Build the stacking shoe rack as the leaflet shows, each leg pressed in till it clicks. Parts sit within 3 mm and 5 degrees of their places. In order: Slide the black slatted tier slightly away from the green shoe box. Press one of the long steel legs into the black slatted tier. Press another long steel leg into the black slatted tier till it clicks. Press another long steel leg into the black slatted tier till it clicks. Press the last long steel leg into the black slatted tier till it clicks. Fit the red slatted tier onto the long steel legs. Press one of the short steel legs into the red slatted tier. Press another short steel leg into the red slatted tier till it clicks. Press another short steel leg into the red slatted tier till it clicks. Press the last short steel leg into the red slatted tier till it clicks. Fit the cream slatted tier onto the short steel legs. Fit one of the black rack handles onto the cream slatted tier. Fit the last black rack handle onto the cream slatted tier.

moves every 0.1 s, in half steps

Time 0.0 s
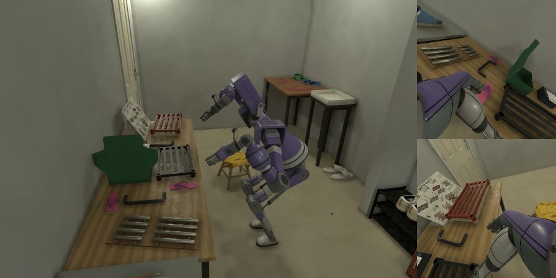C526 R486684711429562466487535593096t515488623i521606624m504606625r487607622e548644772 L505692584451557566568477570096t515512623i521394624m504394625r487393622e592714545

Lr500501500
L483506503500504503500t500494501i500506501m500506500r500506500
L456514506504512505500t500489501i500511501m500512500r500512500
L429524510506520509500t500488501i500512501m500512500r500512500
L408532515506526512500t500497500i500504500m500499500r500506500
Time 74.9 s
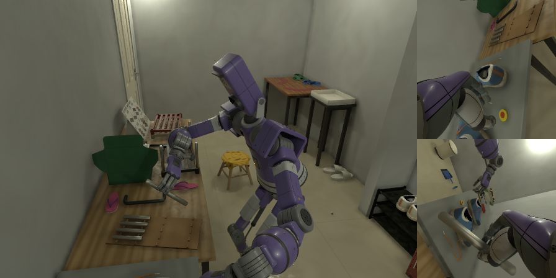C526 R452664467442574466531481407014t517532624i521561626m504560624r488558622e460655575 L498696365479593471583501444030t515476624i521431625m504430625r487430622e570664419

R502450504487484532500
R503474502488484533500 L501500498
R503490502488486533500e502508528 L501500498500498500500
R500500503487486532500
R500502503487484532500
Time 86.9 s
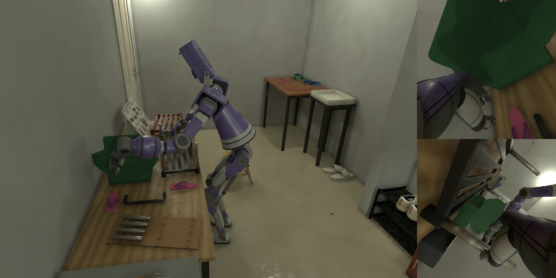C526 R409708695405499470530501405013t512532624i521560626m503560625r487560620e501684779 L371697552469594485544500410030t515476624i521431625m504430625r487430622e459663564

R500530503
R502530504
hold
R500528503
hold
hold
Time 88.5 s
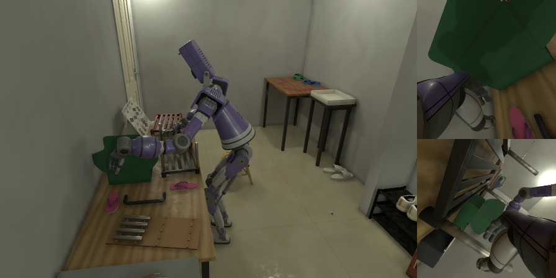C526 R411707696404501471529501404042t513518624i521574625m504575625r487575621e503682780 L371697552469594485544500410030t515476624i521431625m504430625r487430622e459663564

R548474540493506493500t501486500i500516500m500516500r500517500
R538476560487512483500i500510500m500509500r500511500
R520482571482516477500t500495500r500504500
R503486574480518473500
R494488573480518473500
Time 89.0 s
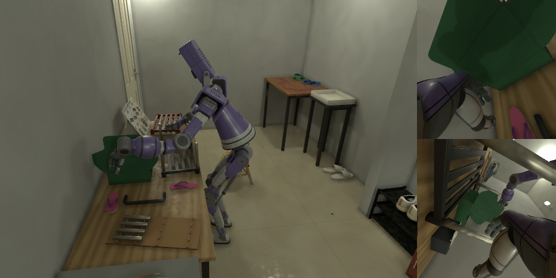C526 R418701713403516481516484403071t514504624i521590625m504590625r487590621e516673787 L371697553469594485544500410030t515476624i521431625m504430625r487430622e459663564

R492490573480520473500
R492490576478520472500
R492492573480520473500
R492492569480520473500
R490494565480520473500
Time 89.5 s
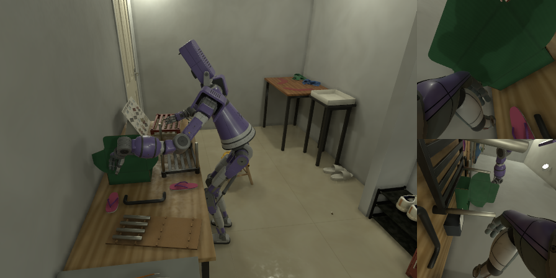C526 R417699732408538493493465407071t515504624i521590625m504590625r487590621e522662792 L371697553469594485544500410030t515476624i521431625m504430625r487430622e459663564

R489496556482522474500
R485498548482522474500
R485500541483522473500
R483502537483522473500
R484502535484522474500
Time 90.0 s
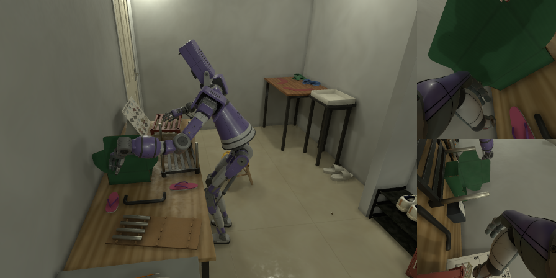C526 R413700745419559502465455418071t515504624i521590625m504590625r487590621e523657794 L371697552469594485544500410030t515476624i521431625m504430625r487430622e459663564

R483502534484524474500
R483502534483524473500
R481502536483522473500
R483502537483522473500e490504500
R483502537483522473500e488508499
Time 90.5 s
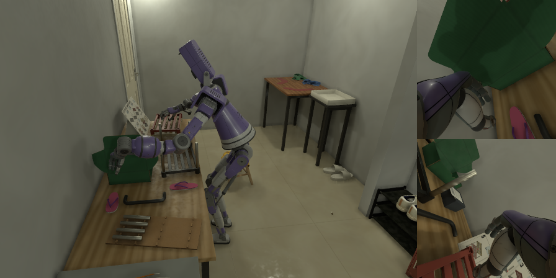C526 R409701754438578506438456435071t515504624i521590625m504590625r487590621e521658794 L371697553469594485544500410030t515476624i521431625m504430625r487430622e459663564

R483502537483522473500e484504501
R482502539484522474500e480498503
R484502543483522473500
R488504548482520474500
R489502553482520474500
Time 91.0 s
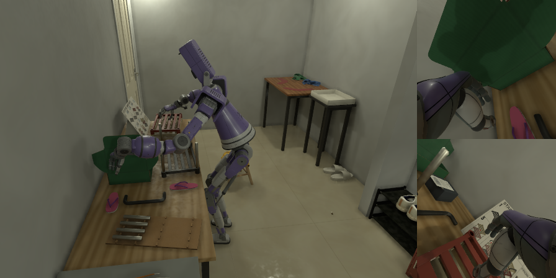C526 R406703766460592502417465456071t515504624i521590625m504590625r487590621e516656795 L371697552469594485544500410030t515476624i521431625m504430625r487430622e459663564

R491502557480520473500
R493502561479520475500
R493504564479520475500
R493504564477518474500
R493504564477518474500
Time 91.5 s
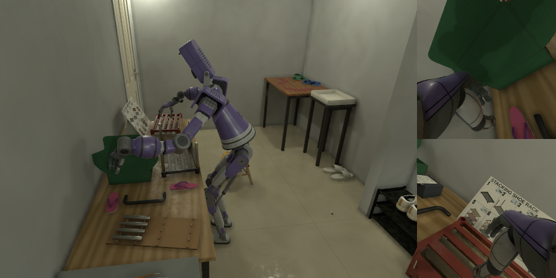C526 R405704781483598488405480477071t515504624i521590625m504590625r487590621e510656795 L371697553469594485544500410030t515476624i521431625m504430625r487430622e459663564

R494504563480518473500
R494506563480520473500
R494518560480518476500
R495530555482516477500
R497546532489510485500
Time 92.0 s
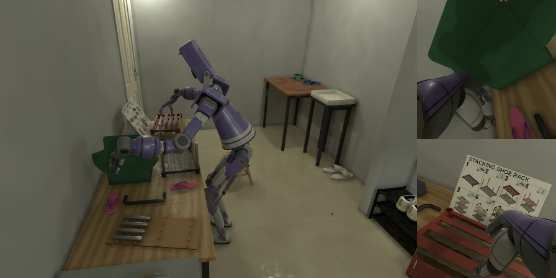C526 R404708796501596471400499494071t515504624i521590625m504590625r487590621e499661793 L371697553469594485544500410030t515476624i521431625m504430625r487430622e459663564

R499552512
R502538501
R500512500
hold
hold
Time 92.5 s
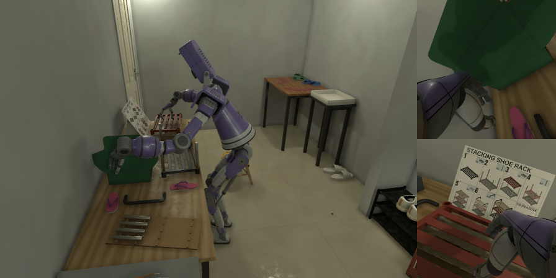C526 R404715796502596471400500495071t515504624i521590625m504590625r487590621e497664791 L371697552469594485544500410030t515476624i521431625m504430625r487430622e459663564

R500510500
R502522501
R501532498
R500532500
R500528500
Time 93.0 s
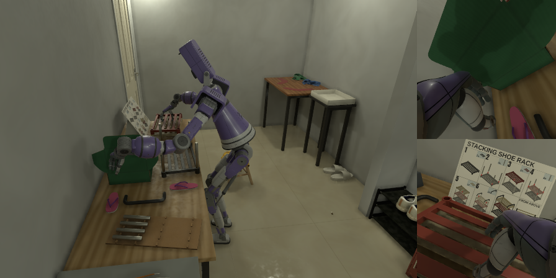C526 R404721796502596471400500495071t515504624i521590625m504590625r487590621e496667789 L371697552469594485544500410030t515476624i521431625m504430625r487430622e459663564

R500522500
R500512500
hold
hold
Rt500505501i500497500m499497501r500497500
Rt500507501i500495500m499495501r500495500
